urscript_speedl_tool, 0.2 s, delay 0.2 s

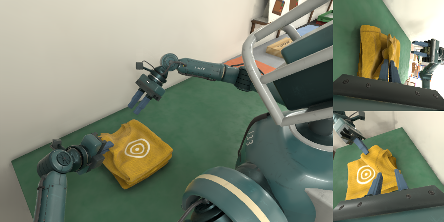R -124 494 653, -62 65 -43, -57 0 82, 34. L -194 533 501, 36 52 78, 52 -80 29, 5. Base. Camera 638, -1 62 79, 100 1 0

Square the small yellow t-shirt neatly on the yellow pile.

speedl(in_tool([0.010, 0.014, 0.020, 0.00, 0.00, 0.00]), a=5) # right
rq_move(176) # right
speedl(in_tool([-0.004, 0.000, -0.003, 0.00, 0.00, 0.00]), a=5) # left
rq_move(245) # left
set_base([0.000, 0.000, 0.00])
